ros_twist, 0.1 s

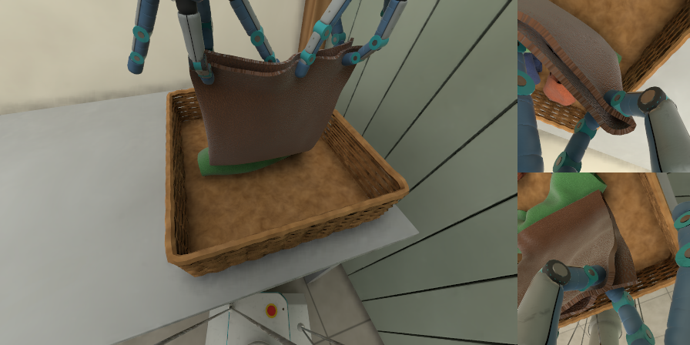R 445 -121 278, 14 5 -99, -84 -53 -14, 1, tips 0 -7 119, 75 0 122, 0 7 120, -77 0 121. L 392 63 280, 15 5 -99, -99 -5 -15, 1, tips 0 9 121, 85 0 118, 0 -5 118, -85 0 118. Base. Head 0 52. Camera 152 0 380, 62 0 -78, 0 -100 0

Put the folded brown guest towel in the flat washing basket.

right_twist: {linear: {x: -0.050, y: -0.015, z: -0.028}, angular: {x: 0.00, y: 0.00, z: 0.00}}
right_gripper: {position: 0.000}
right_thumb: {thumb_x: 0.000, thumb_y: 0.000, thumb_z: 0.000}
right_index: {index_x: 0.000, index_y: 0.000, index_z: 0.000}
right_middle: {middle_x: 0.000, middle_y: 0.000, middle_z: 0.000}
right_ring: {ring_x: 0.000, ring_y: 0.000, ring_z: 0.000}
left_twist: {linear: {x: -0.048, y: -0.012, z: -0.026}, angular: {x: -0.02, y: 0.07, z: 0.00}}
left_gripper: {position: 0.000}
left_thumb: {thumb_x: 0.000, thumb_y: 0.000, thumb_z: 0.000}
left_index: {index_x: 0.000, index_y: 0.000, index_z: 0.000}
left_middle: {middle_x: 0.000, middle_y: 0.000, middle_z: 0.000}
left_ring: {ring_x: 0.000, ring_y: 0.000, ring_z: 0.000}
cmd_vel: {linear: {x: 0.000, y: 0.000}, angular: {z: 0.00}}
head: {pan: 0.00, tilt: 0.00}
